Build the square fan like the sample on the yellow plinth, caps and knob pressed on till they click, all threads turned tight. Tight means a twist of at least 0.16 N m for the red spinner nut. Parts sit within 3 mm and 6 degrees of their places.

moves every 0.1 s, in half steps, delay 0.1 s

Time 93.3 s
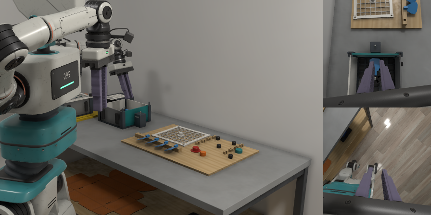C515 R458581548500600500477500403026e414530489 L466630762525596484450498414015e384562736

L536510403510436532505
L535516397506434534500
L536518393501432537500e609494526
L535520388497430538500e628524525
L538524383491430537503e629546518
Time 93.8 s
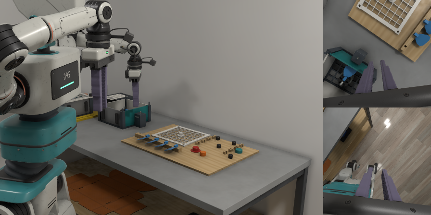C515 R458581548500600500477500403026e414530489 L476633734496600499510499400020e408557742

L538526381487430536500
L538528381483430536500
L534530392482440529500
L528532416484454519500
L518532448490470510500
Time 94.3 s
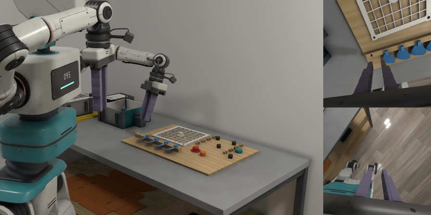C515 R458581548500600500477500403026e414530489 L485641703471593476565500424023e434571741

L508532479495486503500
L503524496
hold
hold
hold
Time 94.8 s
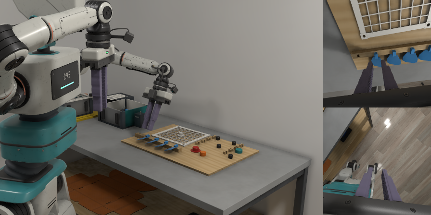C515 R458581548500600500477500403026e414530489 L487647699471591470572500431023e436572740

L500516500500502500500
L500532498500504500500
L500536498
L502528500
L500516502
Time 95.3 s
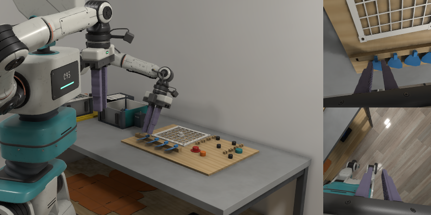C515 R458581548500600500477500403026e414530489 L487653699470591470571500429023e437574740

hold
L500500500
L500500500500500500477
hold
hold
hold
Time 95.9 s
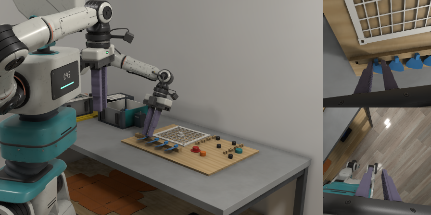C515 R458581548500600500477500403026e414530489 L487654699471591470571500429015e437574740

hold
hold
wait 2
L502486500
L502470500
L500446500
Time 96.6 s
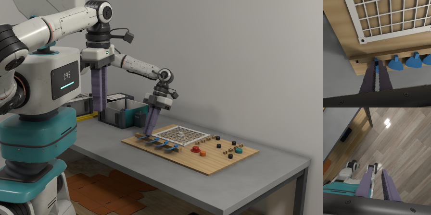C515 R458581548500600500477500403026e414530489 L487651699470591470571500429009e437573740

L499426504
L490422523500508500500
L477428549500516502500
L465444579500526502500
L457458602500532502500
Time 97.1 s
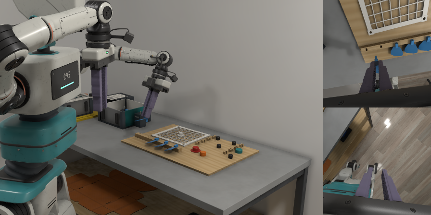C515 R458581548500600500477500403026e414530489 L483632709467591474562500422009e431568741

L451470613500534500500
L450478617502536500500e462484505
L450484619502538500500
L450490619500538500500
L450494619502538502500e476458496
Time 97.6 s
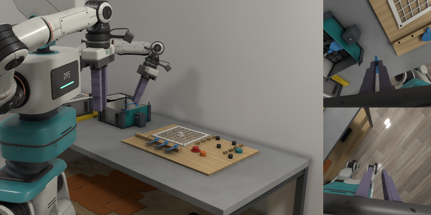C515 R458581548500600500477500403026e414530489 L469626741461591485533499406009e421563742

L450496619502538500500e483446493
L454498620502538500500e490448490
L454502620502538498500e491464492
L455508614502538498500
L459512604500534500500
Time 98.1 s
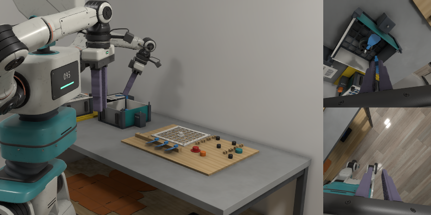C515 R458581548500600500477500403026e414530489 L456626774458591500498499400009e418552741

L470516576502524500500
L484518544502516500500
L494510519
hold
L500502500
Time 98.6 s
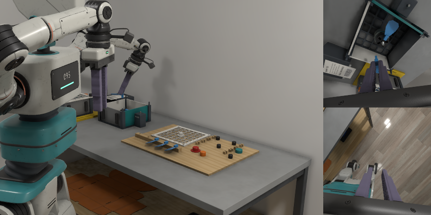C515 R458581548500600500477500403026e414530489 L451629785458591506485500401009e418553741

hold
L500502498
L500510490
L500522480498502500500
L500540469498502502500
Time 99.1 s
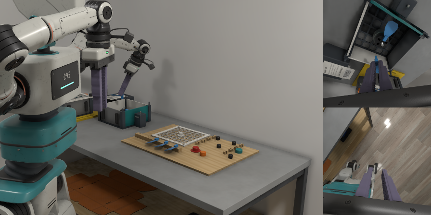C515 R458581548500600500477500403026e414530489 L451631783458591506485500401009e417552741

L498552467
L498550477
L499538492498500500500
L500526498
L500516500
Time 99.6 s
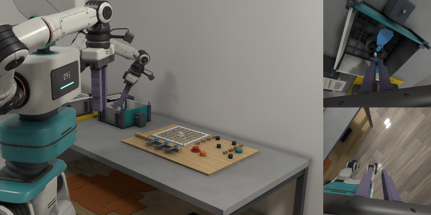C515 R458581548500600500477500403026e414530489 L451643778458590505484498401009e418554741

L500508500
hold
hold
L500506500
L500512500
L500514500
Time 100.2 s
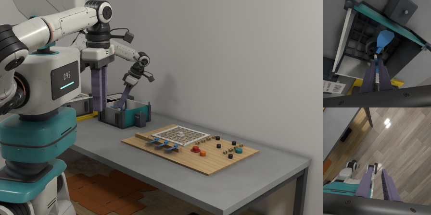C515 R458581548500600500477500403026e414530489 L451645778458590505484498401009e419555741

L500512500500498500500
L500508500
hold
hold
hold
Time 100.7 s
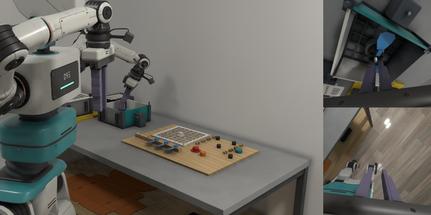C515 R458581548500600500477500403026e414530489 L451647778457590505485498401009e420556741

L500502500500500500510
L500502500500500500506
hold
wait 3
L500492500
L500478500
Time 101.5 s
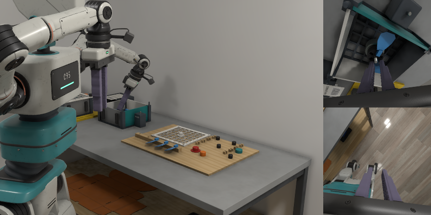C515 R458581548500600500477500403026e414530489 L451647778458590505485498401015e419555741

L500458502
L500436502
L506432489498508498500e474478495
L518448471498522491500e465474494
L536470448497540485500e457476492
